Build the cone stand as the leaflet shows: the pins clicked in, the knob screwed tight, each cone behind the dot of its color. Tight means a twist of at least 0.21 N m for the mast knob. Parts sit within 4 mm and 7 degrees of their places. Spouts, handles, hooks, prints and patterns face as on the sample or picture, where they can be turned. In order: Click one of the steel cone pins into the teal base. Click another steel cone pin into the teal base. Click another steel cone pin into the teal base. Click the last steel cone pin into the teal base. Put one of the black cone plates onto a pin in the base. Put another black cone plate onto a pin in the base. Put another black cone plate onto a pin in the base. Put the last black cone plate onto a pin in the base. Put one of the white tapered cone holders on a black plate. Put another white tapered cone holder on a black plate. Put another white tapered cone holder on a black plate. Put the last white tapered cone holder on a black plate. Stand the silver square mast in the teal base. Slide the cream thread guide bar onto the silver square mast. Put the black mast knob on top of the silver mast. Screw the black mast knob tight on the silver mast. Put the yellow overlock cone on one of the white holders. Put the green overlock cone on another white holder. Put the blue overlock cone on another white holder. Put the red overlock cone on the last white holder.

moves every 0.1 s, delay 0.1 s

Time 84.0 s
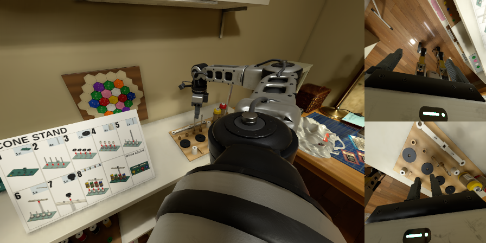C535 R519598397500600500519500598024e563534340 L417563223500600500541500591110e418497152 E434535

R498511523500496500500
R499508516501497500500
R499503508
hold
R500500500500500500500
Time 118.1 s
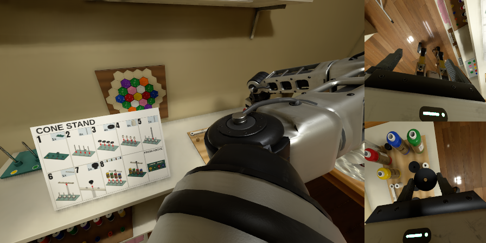C535 R590594375539591516537500407056e589517303 L417562224500600500541500591110e418497152 E434535

hold
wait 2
B503500505
B507500513
B513500523
R498499500 B518501532
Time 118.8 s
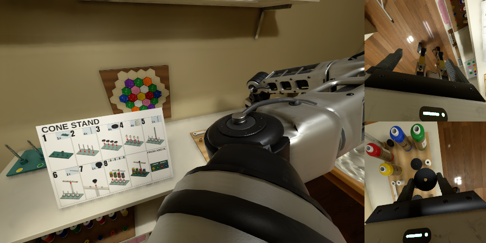C535 R590594375539591516538500407056e590517302 L417562224500600500541500591110e417497153 E434535

R498500501 B522501541
L499501499 B526501549
R499500500 B530501556
B534502562
R499499500 B537502568
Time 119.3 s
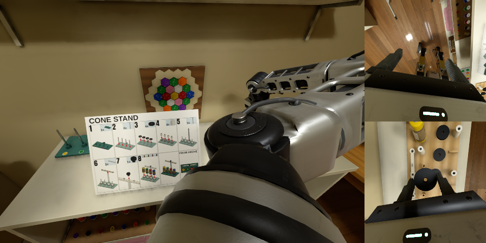C535 R589594375539591516538500407056e593517300 L417562223500600500541500591110e417497153 E434535

R499499500 B539503572
R499500500500499500500 L500500499 B540503575
B542503578
B543503579
B542503579
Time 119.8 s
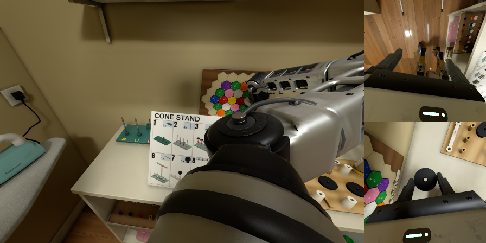C536 R589594375539591516538500408056e589517303 L417562223500600500541500591110e418498151 E434535

R500499500 B541503577
B540503575
B539503572
B537502567
B533502561
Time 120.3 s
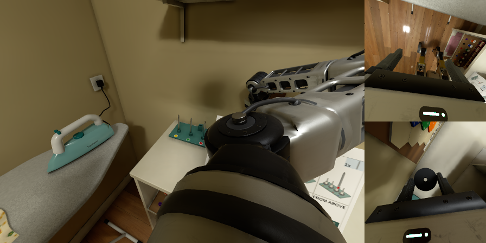C536 R589594375539591516538500408056e589517303 L417562223500600500541500591110e418498152 E434535

B529502555
R502500499 L501499500 B526501548
B522501540
B517501532
R501500499 B512500523
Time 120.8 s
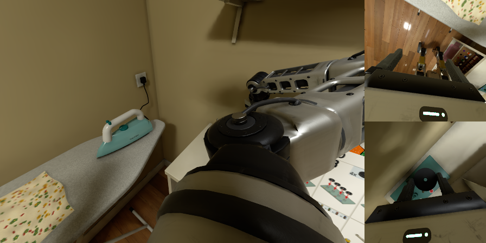C536 R589594375539591516538500408056e590517303 L417562223500600500541500591110e418497152 E434535

B507500513
R502501499 L501500501
hold
hold
hold
